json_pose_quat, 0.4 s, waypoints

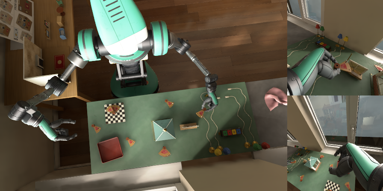R 520 -273 1257, -4 74 -67, 100 6 1, 28, tips 15 17 124, 15 76 126, 6 43 74, -10 40 66, -21 39 59. L 488 487 901, 54 -51 -67, -69 -73 -1, 8, tips 15 -29 124, 16 -59 125, 7 -44 64, -10 -40 57, -21 -41 52. Base. Camera 543 55 2022, -18 2 -98, 12 99 0
{"right": {"position": [0.520, -0.273, 1.257], "rotation": [0.293, -0.625, -0.667, -0.279], "gripper": 0.028, "thumb": [0.015, 0.017, 0.124], "index": [0.015, 0.076, 0.126], "middle": [0.006, 0.043, 0.074], "ring": [-0.010, 0.040, 0.066], "little": [-0.021, 0.039, 0.059]}, "left": {"position": [0.488, 0.487, 0.901], "rotation": [0.147, 0.849, -0.340, 0.377], "gripper": 0.008, "thumb": [0.015, -0.029, 0.124], "index": [0.016, -0.059, 0.125], "middle": [0.007, -0.044, 0.064], "ring": [-0.010, -0.040, 0.057], "little": [-0.021, -0.041, 0.052]}, "base": [0.000, 0.000, 0.000]}

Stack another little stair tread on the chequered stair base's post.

{"right": {"gripper": 0.027, "little": [-0.021, 0.040, 0.060]}, "left": {"position": [0.500, 0.412, 0.985], "rotation": [0.170, 0.830, -0.384, 0.368], "gripper": 0.000, "thumb": [0.017, -0.046, 0.119], "index": [0.019, -0.042, 0.119], "middle": [0.007, -0.045, 0.063], "ring": [-0.010, -0.041, 0.056], "little": [-0.021, -0.041, 0.051]}}
